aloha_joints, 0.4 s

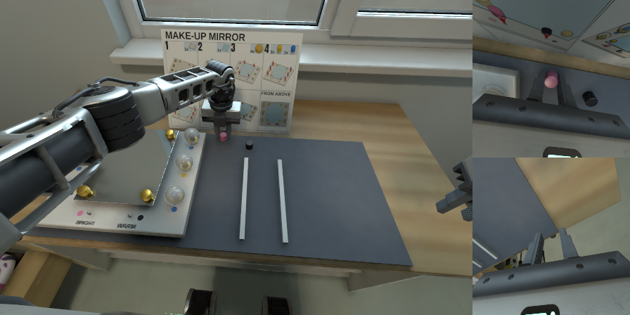R joints 96 94 -103 126 86 -85 50, 301 -384 156, 0 0 -100, -30 -95 0, 30. L joints 71 2 -84 33 -104 77 -150, 581 85 25, -1 0 -100, -2 -100 0, 23. Torso joints 402. Base. Head 5 52. Camera 115 6 508, 61 5 -79, 8 -100 0
[1.247, 0.041, -1.474, 0.578, -1.815, 1.351, -2.618, 0.21, 1.682, 1.645, -1.797, 2.204, 1.495, -1.484, 0.865, 0.27, 0.402, 0.000, 0.000, 0.000, 0.079, 0.907]

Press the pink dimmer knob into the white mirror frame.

[1.294, 0.092, -1.467, 0.690, -1.803, 1.413, -2.564, 0.00, 1.682, 1.645, -1.797, 2.204, 1.495, -1.484, 0.865, 0.27, 0.402, 0.000, 0.000, 0.000, 0.079, 0.907]
